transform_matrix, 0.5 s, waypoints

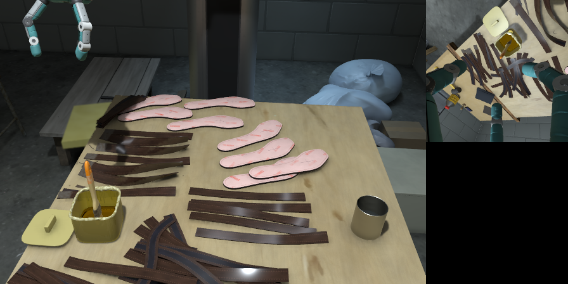R 793 -223 395, 35 -2 -94, -38 91 -17, 84, tips 0 -55 147, 41 23 147, -41 23 147. Camera 1518 137 704, -82 -9 -57, -10 99 0
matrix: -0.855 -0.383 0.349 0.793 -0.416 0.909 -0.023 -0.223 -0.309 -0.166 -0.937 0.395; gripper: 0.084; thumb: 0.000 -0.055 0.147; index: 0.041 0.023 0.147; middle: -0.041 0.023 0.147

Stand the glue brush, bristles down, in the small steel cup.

matrix: -0.784 -0.453 0.425 0.827 -0.500 0.866 0.001 -0.194 -0.368 -0.212 -0.905 0.403; gripper: 0.054; thumb: 0.000 -0.037 0.147; index: 0.027 0.015 0.147; middle: -0.027 0.015 0.147
